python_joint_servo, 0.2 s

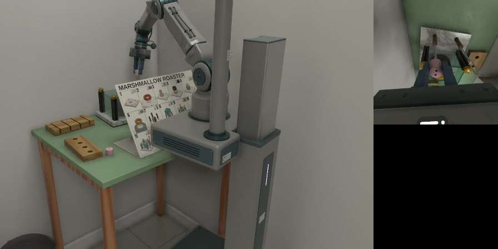R joints 12 47 -16 71 24 70 56, 645 -180 215, 0 21 -98, -100 0 0, 26. Torso joints 596. Base. Camera -640 1029 617, 57 -73 -37, -78 -62 2
arm.servo_j([0.208, 0.824, -0.286, 1.244, 0.427, 1.217, 0.982])
arm.gripper.move(0.026)
torso.move(0.596)
base.move(0.000, 0.000, 0.000)

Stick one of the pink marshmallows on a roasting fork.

arm.servo_j([0.208, 0.832, -0.284, 1.254, 0.428, 1.202, 0.977])
arm.gripper.move(0.024)
